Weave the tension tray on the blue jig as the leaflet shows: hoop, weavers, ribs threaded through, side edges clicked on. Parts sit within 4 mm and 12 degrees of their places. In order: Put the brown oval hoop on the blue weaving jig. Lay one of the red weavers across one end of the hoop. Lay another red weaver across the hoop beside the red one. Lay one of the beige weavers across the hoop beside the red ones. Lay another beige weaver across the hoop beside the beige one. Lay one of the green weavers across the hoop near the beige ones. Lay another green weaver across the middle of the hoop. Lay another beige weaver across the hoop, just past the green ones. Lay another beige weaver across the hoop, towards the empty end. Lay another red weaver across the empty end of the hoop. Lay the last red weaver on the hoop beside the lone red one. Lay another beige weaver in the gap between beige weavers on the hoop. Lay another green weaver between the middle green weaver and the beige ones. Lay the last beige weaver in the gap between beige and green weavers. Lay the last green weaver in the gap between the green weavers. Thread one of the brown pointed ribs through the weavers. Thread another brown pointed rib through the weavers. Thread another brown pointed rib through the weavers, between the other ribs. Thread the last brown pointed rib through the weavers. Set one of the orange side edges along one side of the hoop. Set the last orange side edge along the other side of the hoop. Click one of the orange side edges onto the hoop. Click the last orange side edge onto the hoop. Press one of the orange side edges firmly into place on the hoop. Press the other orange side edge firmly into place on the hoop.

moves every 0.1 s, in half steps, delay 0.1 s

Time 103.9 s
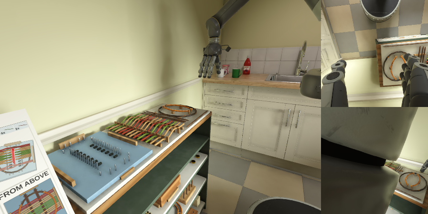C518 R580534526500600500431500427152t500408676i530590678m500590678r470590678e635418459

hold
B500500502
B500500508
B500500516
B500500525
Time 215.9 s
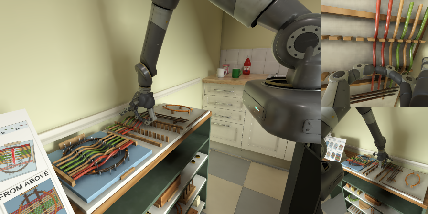C518 R475587460487597518419479554001t500487658i530623658m500511659r470623658e522439405

Ri500493506r500492506
Ri500493505
hold
R500496500t500503499i500499500r500496503
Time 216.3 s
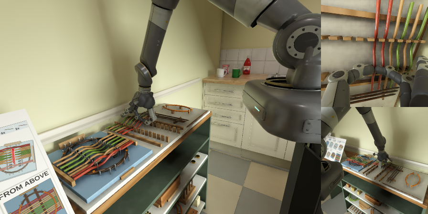C518 R475587460487598518419479554001t500487657i530616665m500511659r470615665e522439405

R500486500i500498501
R500470500
R500454500i500495503m500494497r500497502
R495446493t500504498i500493504m500493497r500497502
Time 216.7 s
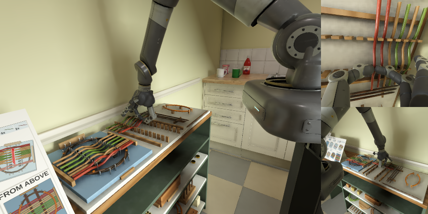C518 R475583461487598518419479554001t500487658i530611668m500511660r470610668e523437404

R479444478i500492504m500492496r500496502
R462452458t500505497i500492504r500495503
R446472438503500500500i500493504m500491495r500494503
R438492427i500495503r500494503
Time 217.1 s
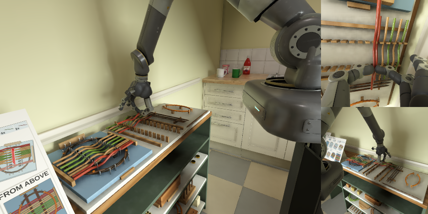C518 R472573457487598518419479554001t500487658i530603672m500511660r470606671e526430397

R431500421503500500500i500495503r500494503e463514428
R430502420503500500500r500494503e463518428
R428502416503500500500
R430500420503500500500r500496502
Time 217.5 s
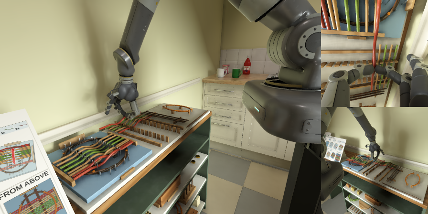C518 R456571439486597520419477554001t500487658i530596676m500511660r470599675e519433382

R430502420503500500500
R430502420504498502500
R431502417504498502500
R438504427
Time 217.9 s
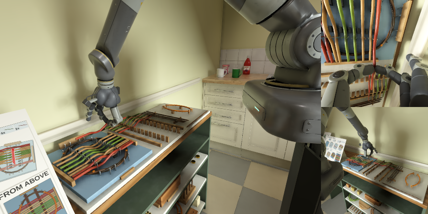C518 R442571423486597521419476554001t500487658i530595676m500511660r470595676e512438368

R448516438501500502500
R462526458
R480532480
R495528493
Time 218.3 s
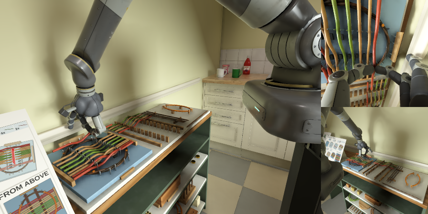C518 R428574407485596523419475553001t500487658i530595676m500511660r470595676e508445358

hold
R501502502
hold
hold
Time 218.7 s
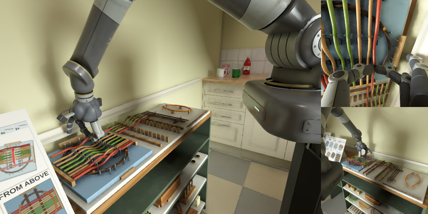C518 R428578406485596523419474553001t500487658i530595676m500511660r470595676e506447358

Rt500504498i500499500m500494496r500499500
Rt500502499i500501499m500496498r500501499
Ri500505498r500505497
Ri500507497r500507496
R500504500502500499500i500506497r500506497
R500514500505500497500
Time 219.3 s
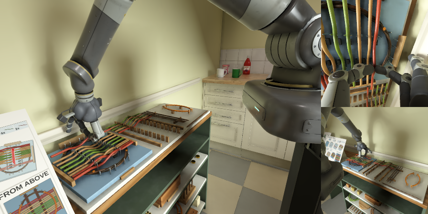C518 R428578406485596523419474553001t500487658i530600674m500511660r470600674e506447358

R499520498505500497500t500503499
R498520497503500498500m500495497
R498514494503500498500i500499501r500499501
R495506493i500498501r500498501
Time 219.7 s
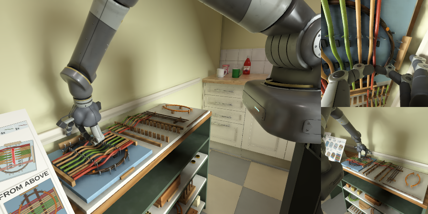C518 R427582406487596526419475552001t500487658i530602673m500511660r470602672e504451356

R495502493t500503498i500497501r500497502
Ri500497501m500494497r500497502
Ri500497501r500497502
Ri500497502r500497501
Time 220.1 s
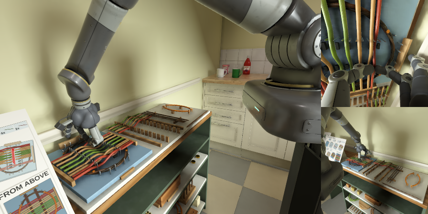C518 R427583405487596527418475552001t500487658i530598674m500511660r470599675e504453355

hold
Rt500502499i500499501m500496498
Rt500501500i500501499m500499500r500502500
Rt500499500m500501500
Rt500498500m500502500r500501500
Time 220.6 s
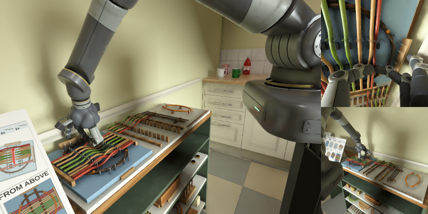C518 R427583405487596527418475552001t500487658i530597675m500511660r470598675e504452355

Rt500498500
Ri500509495r500508495
Ri500515491m500501500r500515491
Ri500516490r500520487
